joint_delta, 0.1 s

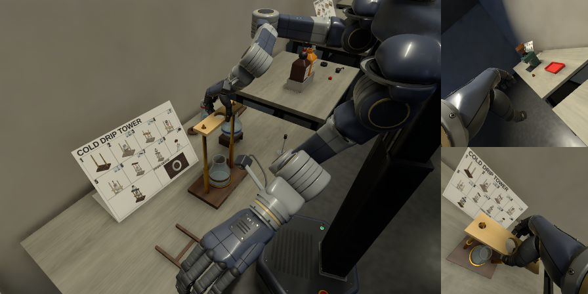R joints -1 90 -91 90 54 -102 105, 476 45 323, 1 -3 -100, 95 -32 2, 52, tips 18 8 125, 21 75 125, 4 74 126, -12 92 122, -27 93 108. L joints -3 29 68 124 -4 -71 -25, 352 556 350, 29 38 -88, -50 -72 -48, 74, tips 15 -2 124, 21 -91 126, 4 -92 125, -12 -92 122, -28 -93 107. Torso joints 676. Base. Camera 279 718 794, 20 -72 -66, -96 -27 0

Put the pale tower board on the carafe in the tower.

R500497498499497502500485t500510500i500496499m500494498r500500500l500500500 L500500500500500500500499t500500500i500500500r500500500l500499500 B500500500
